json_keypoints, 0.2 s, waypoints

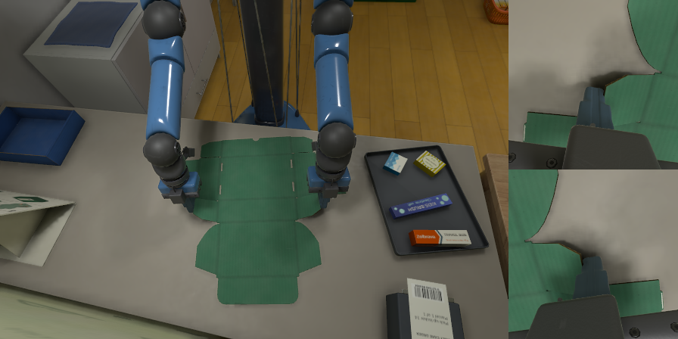R 665 -130 28, 22 5 -97, 11 -99 -3, 0. L 623 234 27, 23 0 -97, 12 -99 3, 0. Base. Camera 911 143 719, -47 -14 -87, -11 99 -9
{"right": {"points": [639.4, -136.3, 144.8, 664.2, -120.1, 28.1, 666.5, -139.9, 27.5]}, "left": {"points": [595.8, 234.0, 144.3, 624.5, 223.8, 27.8, 622.2, 243.6, 27.2]}, "base": [0.0, 0.0, 0.000]}

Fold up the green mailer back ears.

{"right": {"points": [638.3, -138.9, 158.2, 661.9, -108.4, 44.1, 664.1, -128.0, 41.0]}, "left": {"points": [595.8, 235.9, 158.1, 625.5, 210.8, 44.2, 623.2, 230.5, 41.0]}}
